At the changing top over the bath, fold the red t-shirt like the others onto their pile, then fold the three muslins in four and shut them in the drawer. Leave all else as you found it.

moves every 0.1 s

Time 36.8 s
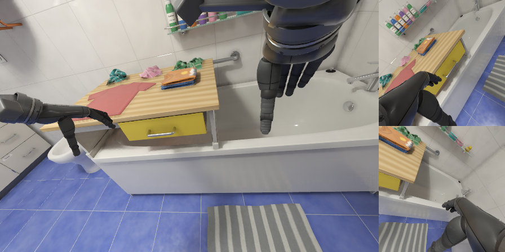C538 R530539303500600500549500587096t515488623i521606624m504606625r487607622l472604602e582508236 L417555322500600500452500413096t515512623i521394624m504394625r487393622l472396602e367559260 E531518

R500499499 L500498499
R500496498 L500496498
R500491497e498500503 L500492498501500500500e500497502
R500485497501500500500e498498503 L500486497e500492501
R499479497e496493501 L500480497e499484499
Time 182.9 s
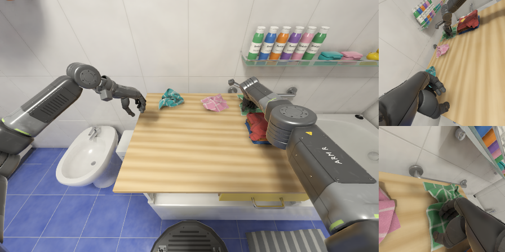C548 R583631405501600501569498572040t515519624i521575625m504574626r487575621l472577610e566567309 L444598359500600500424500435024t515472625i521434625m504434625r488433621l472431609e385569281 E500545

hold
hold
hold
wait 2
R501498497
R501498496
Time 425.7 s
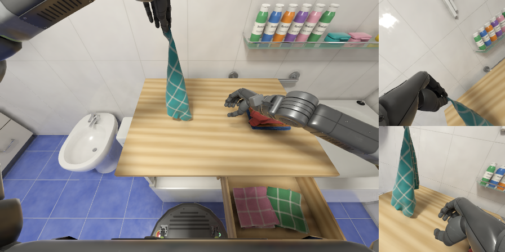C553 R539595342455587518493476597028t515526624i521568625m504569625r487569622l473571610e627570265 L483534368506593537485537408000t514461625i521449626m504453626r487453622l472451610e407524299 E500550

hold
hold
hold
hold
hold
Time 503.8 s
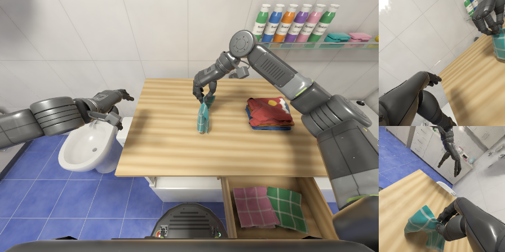C553 R514592352501600500400501499000t516537624i521552626m504551625r488547622l472549610e590565304 L441592335505595530484531406096t515513623i521394624m504394626r488393622l472397603e367552256 E500550

hold
hold
hold
hold
hold
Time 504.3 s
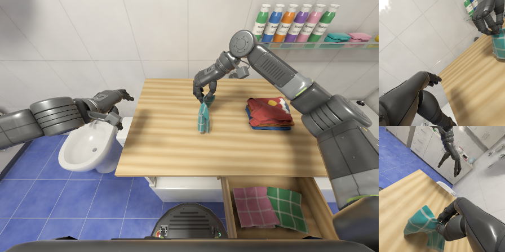C553 R514592352501600500400501499000t516537624i521552626m504551625r488547622l472549610e590565304 L441592335505595530484531406096t515513623i521394624m504394626r488393622l472397603e367552256 E500550

hold
hold
hold
hold
hold
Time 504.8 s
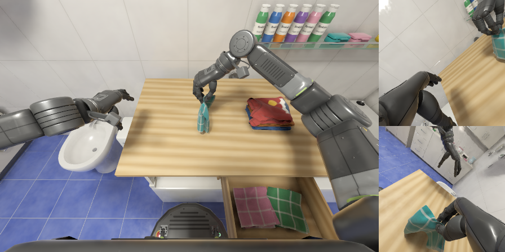C553 R514592352501600500400501499000t516537624i521552626m504551625r488547622l472549610e590565304 L441592335505595530484531406096t515513623i521394624m504394626r488393622l472397603e367552256 E500550

hold
hold
hold
R502498498
R503498497
R505498494
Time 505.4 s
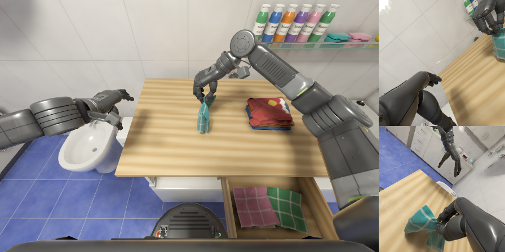C553 R515592352501600500400501499000t516537624i521552626m504551625r488547622l472549610e591565304 L441592335505595530484531406096t515513623i521394624m504394626r488393622l472397603e367552256 E500550

R507499491
R510498488
R512498486
R515498483e519499489
R517498481
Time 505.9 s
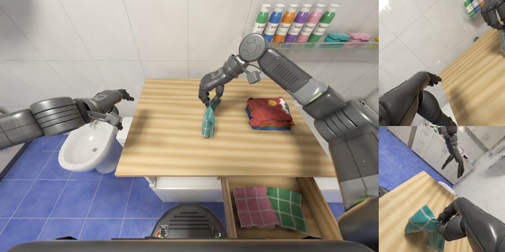C553 R520592345501600500400501499000t516537624i521552626m504551625r488547622l472549610e597566300 L441592335505595530484531406096t515513623i521394624m504394626r488393622l472397603e367552256 E500550

R520497478
R521498476
R522498475
R523498474
R523498474
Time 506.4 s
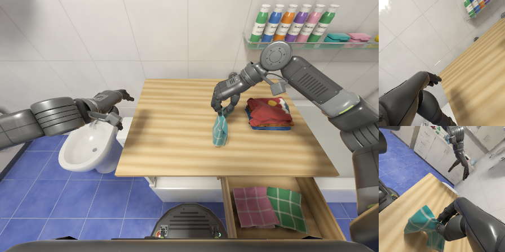C553 R531591333500600500400500499000t516537624i521552626m504551625r488547622l472549610e610566291 L441593335505595530484531406096t515513623i521394624m504394626r488393622l472397603e367552256 E500550

R523498474
R523498474
R523498474
R522499474
R522499474
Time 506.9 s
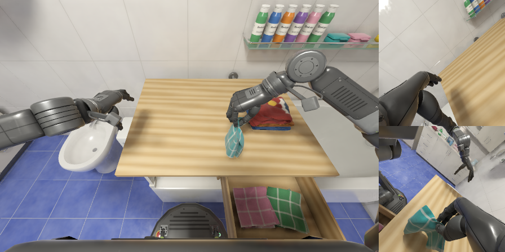C553 R542590320500600500400500499000t516537624i521552626m504551625r488547622l472549610e621565278 L441593335505595530484531406096t515513623i521394624m504394626r488393622l472397603e367552256 E500550

R523500474
R523499475
R523500474
R523499474
R523500473
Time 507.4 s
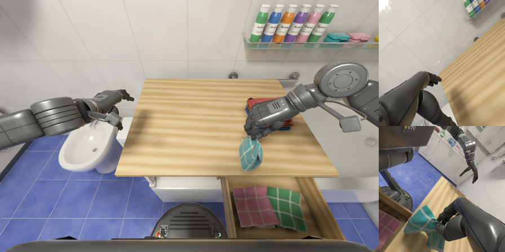C553 R554591307500600500400500499000t516537624i521552626m504551625r488547622l472549610e631561262 L441592335505595530484531406096t515513623i521394624m504394626r488393622l472397603e367552256 E500550

R523500472
R523500472
R523500472
R523501473
R523502473
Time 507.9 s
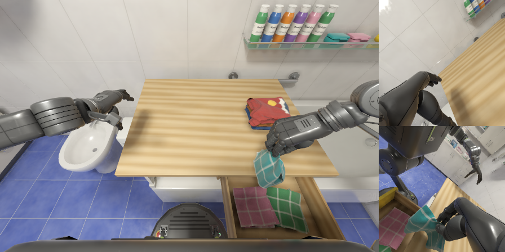C553 R566591293500600500400500499000t516537624i521552626m504551625r488547622l472549610e638551240 L441592335505595530484531406096t515513623i521394624m504394626r488393622l472397603e367552256 E500550

R523502474
R523501475e498475457
R523501476
R523502478
R523503480
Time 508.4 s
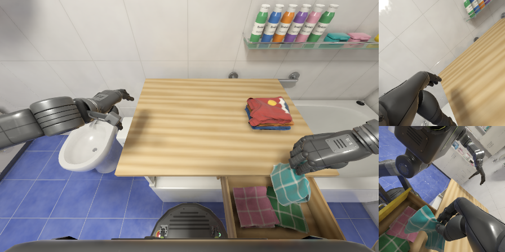C553 R578592281500600500400500499000t516537624i521552626m504551625r488547622l472549610e636537218 L441592335505595530484531406096t515513623i521394624m504394626r488393622l472397603e367552257 E500550

R523503482
R523503484
R523505486500500500500
R523509488
R523514489
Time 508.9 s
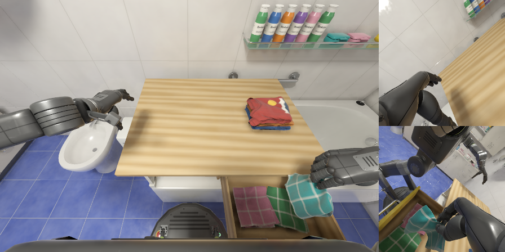C553 R590596273500600501400500499000t516537624i521552626m504551625r488547622l472549610e632530205 L441592335505595530484531406096t515513623i521394624m504394626r488393622l472397603e367552257 E500550

R521517491
R518518493
R516517495
R513515496
R511513497
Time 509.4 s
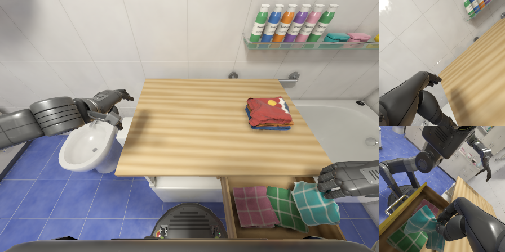C553 R599604269500600500400500499000t516537624i521552626m504551625r488547622l472549610e630529202 L441592335505595530484531406096t515513623i521394624m504394626r488393622l472397603e367552257 E500550

R508510498
R505506500
R503503501
hold
hold
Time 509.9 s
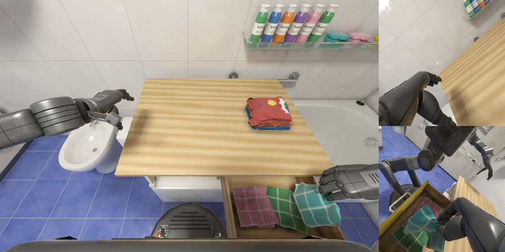C553 R601607269500600500400500499000t516537624i521552626m504551625r488547622l472549610e631529203 L441592335505595530484531406096t515513623i521394624m504394626r488393622l472397603e367552257 E500550

hold
hold
hold
R499500502
R498500503
hold
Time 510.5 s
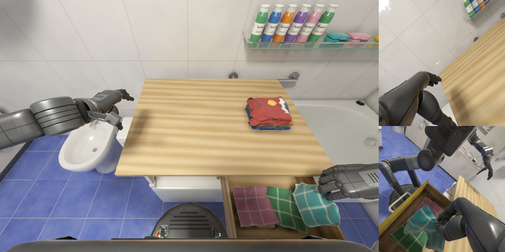C553 R601607269500600500400500499000t516537624i521552626m504551625r488547622l472549610e631529203 L441592335505595530484531406096t515513623i521394624m504394626r488393622l472397603e367552257 E500550

hold
hold
hold
hold
hold
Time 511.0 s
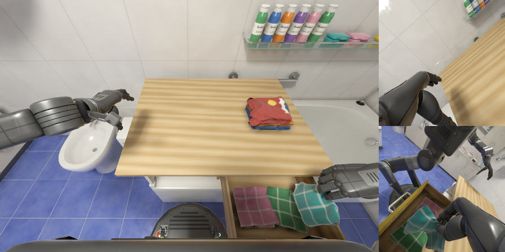C553 R600607269500600500400500499000t516537624i521552626m504551625r488547622l472549610e631529203 L441592335505595530484531406096t515513623i521394624m504394626r488393622l472397603e367552257 E500550

hold
hold
hold
R501500501
R502501500
R503503500
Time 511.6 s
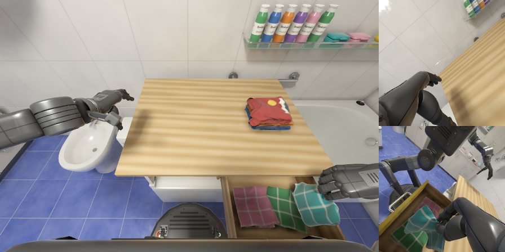C553 R601608269500600500400500499000t516537624i521552626m504551625r488547622l472549610e631529203 L441592335505595530484531406096t515513623i521394624m504394626r488393622l472397603e367552257 E500550

R504505500
R506507501
R508509501
R508511500
R507513500
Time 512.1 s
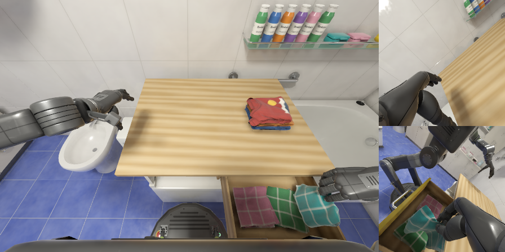C553 R605612269500600500400500499000t516537624i521552626m504551625r488547622l472549610e631530204 L441592335505595530484531406096t515513623i521394624m504394626r488393622l472397603e367552257 E500550

R504515501
R502518501
R500519501
R499519501
R496517501
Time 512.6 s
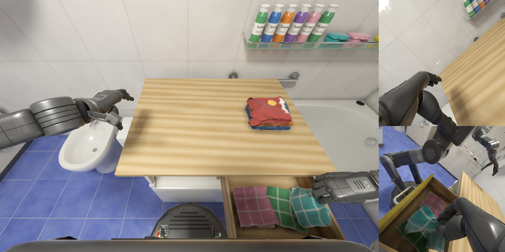C553 R605621269500600500400500499000t516537624i521552626m504551625r488547622l472549610e633533208 L441592335505595530484531406096t515513623i521394624m504394626r488393622l472397603e367552257 E500550

R492515500
R487513501
R483512501500500499500
R481511501
R481510500500500498500
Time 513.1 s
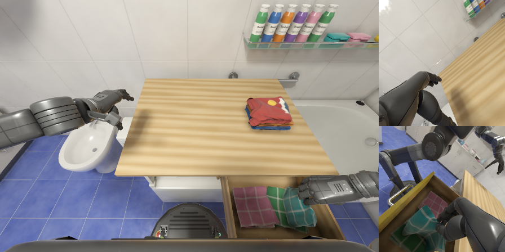C553 R599628269501600500400501499000t516537624i521552626m504551625r488547622l472549610e635535212 L441592335505595530484531406096t515513623i521394624m504394626r488393622l472397603e367552257 E500550

R482510500
R482511500500500498500
R483511501
R483511501500500498500
R483510501500500498500
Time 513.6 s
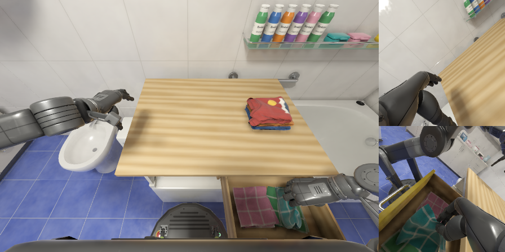C553 R590635268505600500400505499000t516537624i521552626m504551625r488547622l472549610e636537218 L441592335505595530484531406096t515513623i521394624m504394626r488393622l472397603e367552257 E500550

R483510500500500498500
R483511500500500498500
R483512501500500498500
R483512501500500498500
R484511500500500498500
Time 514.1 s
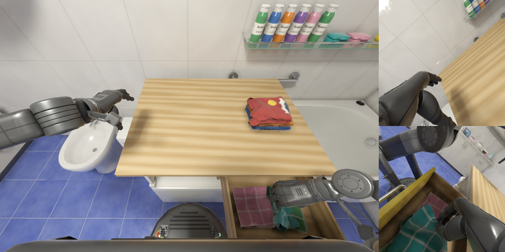C553 R582641268508600500400508499000t516537624i521552626m504551625r488547622l472549610e638542224 L441592335505595530484531406096t515513623i521394624m504394626r488393622l472397603e367552257 E500550

R484512500500500498500
R484512501500500497500
R484512501
R484513500500500498500
R485513500500500497500
